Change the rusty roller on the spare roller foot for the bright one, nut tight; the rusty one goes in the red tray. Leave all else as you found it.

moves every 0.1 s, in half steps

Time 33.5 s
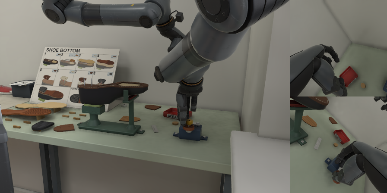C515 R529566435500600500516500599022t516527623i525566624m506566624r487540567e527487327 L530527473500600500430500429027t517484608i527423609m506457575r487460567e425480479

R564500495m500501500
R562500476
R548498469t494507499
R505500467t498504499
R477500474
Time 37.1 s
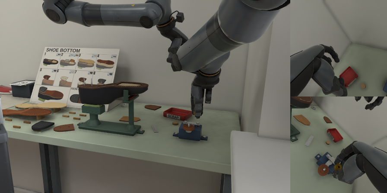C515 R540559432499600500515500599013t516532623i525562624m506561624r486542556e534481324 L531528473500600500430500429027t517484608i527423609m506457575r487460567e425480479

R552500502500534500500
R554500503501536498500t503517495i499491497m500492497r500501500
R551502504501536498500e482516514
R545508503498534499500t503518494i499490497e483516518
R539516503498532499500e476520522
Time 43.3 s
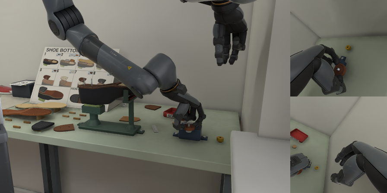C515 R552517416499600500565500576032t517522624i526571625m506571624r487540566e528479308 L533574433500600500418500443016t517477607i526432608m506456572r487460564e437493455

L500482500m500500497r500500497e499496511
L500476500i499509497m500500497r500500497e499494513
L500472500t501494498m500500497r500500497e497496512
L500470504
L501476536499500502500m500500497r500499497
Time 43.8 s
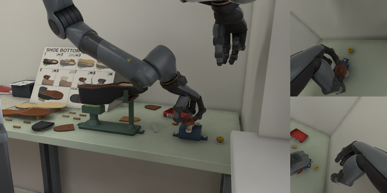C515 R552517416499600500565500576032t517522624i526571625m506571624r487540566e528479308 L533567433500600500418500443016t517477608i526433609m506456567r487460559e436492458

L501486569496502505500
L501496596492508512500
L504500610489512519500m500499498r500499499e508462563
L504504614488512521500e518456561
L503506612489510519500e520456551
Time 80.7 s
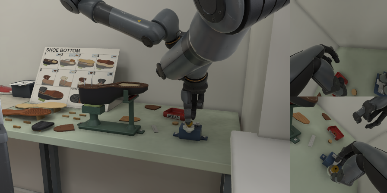C515 R533562431501600499522500597031t517523624i526571625m506571625r487540566e526486323 L539542467500600500416500445026t517483608i527425609m506457575r487460566e437470486

R504496497499468502500
R504496497500474500500 L503500499
R501496498502482501500
hold
R501500498
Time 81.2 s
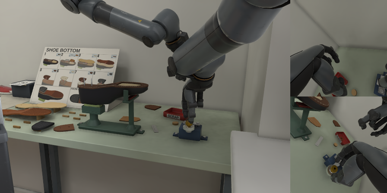C515 R534562431500600500502500600031t517523623i526571625m506571625r487540567e535480324 L540542467500600500416500445026t517483608i527425609m506457575r487460566e437470486

hold
hold
R498510504
R496522505
R496524503
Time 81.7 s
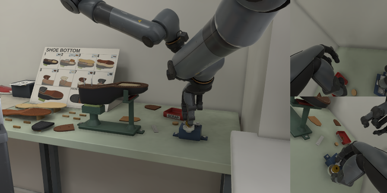C515 R534564431500600500502500600031t517523623i526571625m506571625r487540567e535481325 L540542467500600500416500445026t517483608i527425609m506457575r487460566e437470486

R497520501
R498512499
hold
hold
Rt500502500i500497500m500497500
Rt500504500i500495500m500495500
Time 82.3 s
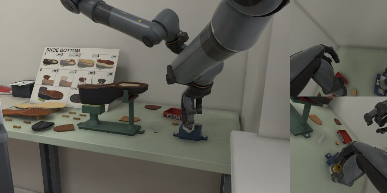C515 R533567431500600500502500600029t517524623i526569625m506570625r487540567e533482326 L540542467500600500416500445026t517483608i527425609m506457575r487460566e437470486

Rt500504500i500495500m500495500
Rt500504500i500495500m500495500
Rt500504500i500495500m500499500
R500500500i500495500
Rt500504500i499495500m500500499
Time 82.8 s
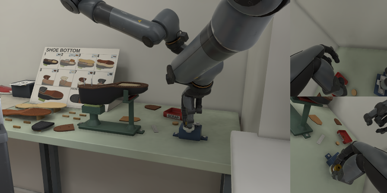C515 R533567432500600500502500600019t517529624i525563625m506566625r487540567e533482326 L540542467500600500416500445026t517483608i527425609m506457575r487460566e437470486

Rt500500499i500499500m500498500
Rt501517495i499491497m500491497r500500499
Rt504533486i499483493m500483493r500500497
Rt506542477i498477489m500477488
Rt506539480i498478490m500479489r500500497
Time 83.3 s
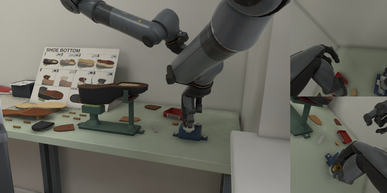C515 R533567432500600501502499600015t516532623i525562625m506566625r487540564e533482326 L540542467500600500416500445026t517483608i527425609m506457575r487460566e437470486

Rt506533485i498480492m500481491r500500497
Rt505530488i499482493m500482492r500500497
Rt505530487r500500497
Rt504523491i499486495m500486494
Rt501508498i500495499m500495499r500500501
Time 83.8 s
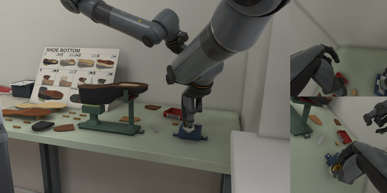C515 R533567432500600501502499600016t516532623i525562625m506566625r487540560e533482325 L540542467500600500416500445026t517483608i527425609m506457575r487460566e437470486

R500498500t500499500i500501500m500501500
Rt500499500i500501500
R502498501t500498500i500502500m500502500
Rt500498500i500503500m500503500
Rt500497500i500503500
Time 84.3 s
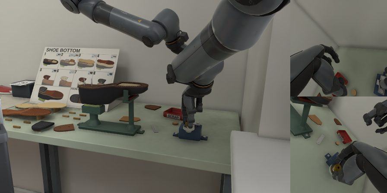C515 R534566432500600500502500600022t516529623i525565625m506569625r487540562e534482326 L540542467500600500416500445026t517483608i527425609m506457575r487460566e437470486

R500498500t500498500m500500499
Rt501504500i499493499m500494499r500500505
Rt501504500
Rm500495500
Rt501498500i500500499m500495500
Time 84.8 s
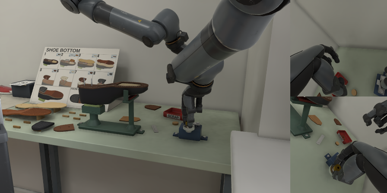C515 R534566432500600500502500600017t516529623i525562625m506563624r487540566e534482326 L540542467500600500416500445026t517483608i527425609m506457575r487460566e437470486

hold
Rm500495500
Rt501515496i499491498m500494497r500500499
Rt502526491i499486496m500489494r500500497
Rt502523492
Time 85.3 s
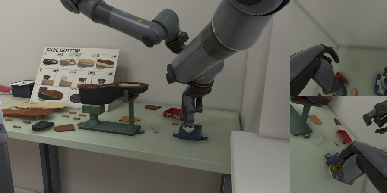C515 R534566432500600500502500600013t517531623i525561624m506560624r487540565e534482326 L540542467500600500416500445026t517483608i527425609m506457575r487460566e437470486

Rt503526490i499486495m500489494r500500497
Rt504529488i499483494m500487494r500500497
hold
Rt505529488r500500497
R500500500498506499500r500500497
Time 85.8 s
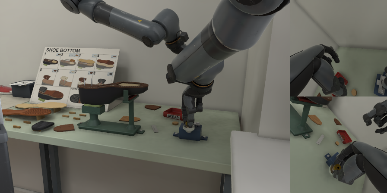C515 R534566432500600500502500600012t516532623i525561625m506560624r487540560e534482326 L540542467500600500416500445026t517483608i527425609m506457575r487460566e437470486

R497500501498520499500
R497500501500530500500i499483493r500501498e459528489
R497500501500534500500t506533485i498481492m500485493r500501498
R499500502500534500500t508537482i498479491m500483491
R500500500501534498500t510541478i498478490m500481489r500501499
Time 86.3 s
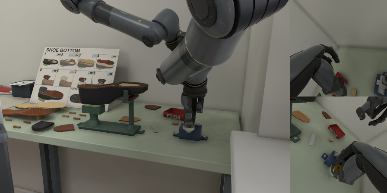C515 R533566432499600500530500595011t514532623i525559624m506560624r487541557e523489324 L540542467500600500416500445026t517483608i527425609m506457575r487460566e437470486

R500500500501528498500t511541478m500480489
R503500499498520499500r500501499
R503500499498514499500 L500500500
R503500499500512500500
R503500499500512500500
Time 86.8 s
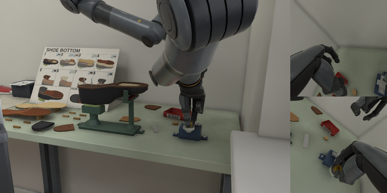C515 R533566432500600500545500589011t512532622i525559624m506561624r486543556e515493324 L540542467500600500416500445026t517483608i527425609m506457575r487460566e437470486

R503500499500512500500t513541478
R501500498500512500500
R501500498498512499500
R501500498498512499500t514541477
R501500498500512500500
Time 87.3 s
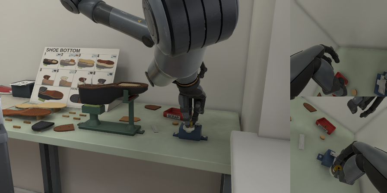C515 R534566432500600499554501584011t513532622i525559624m506561624r486543556e511494325 L540542467500600500416500445026t517483608i527425609m506457575r487460566e437470486

R501500498500512500500
R501500498500512500500
R500500500500510500500
Rt514541478
hold
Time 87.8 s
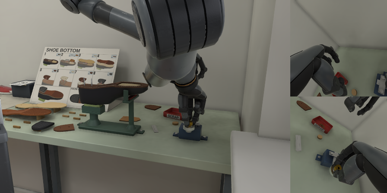C515 R534566432500600500560500580011t515532623i525559624m506561624r486543556e508496326 L540542467500600500416500445026t517483608i527425609m506457575r487460566e437470486

hold
R500500500498514499500
R500500500498526499500
R500500500500520500500
R503500495t503535480m500478488
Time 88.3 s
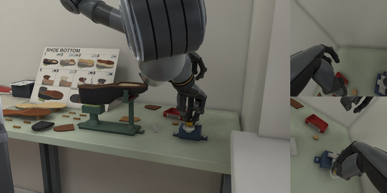C515 R534566433500600500569500573000t528551616i524555622m506558623r486543556e504497328 L539542467500600500416500445026t517483608i527425609m506457575r487460566e437470486

R498500490500502500500t496522487i498481492m500479489
Ri498480491
R494500489i498478491
Rt497521487m500481489
R494498489t496511494i499484493m500488493r500499502
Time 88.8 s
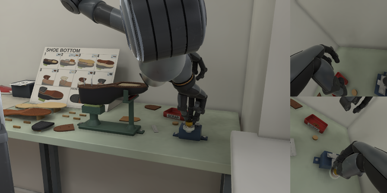C515 R534566433500600500569500572000t528553616i525559625m506556624r486543556e504497328 L540542467500600500416500445026t517483608i527425609m506457575r487460566e437470486

R494494489t493488504i500499498m500503499r500499505
R494488489t491472507i501510499m500513501r500496507
R496482489t491470508i501511500m500514501r500498507
R499488488498492499500t489468507m500512501r500500506
R499498493498484499500t490474503m500505500
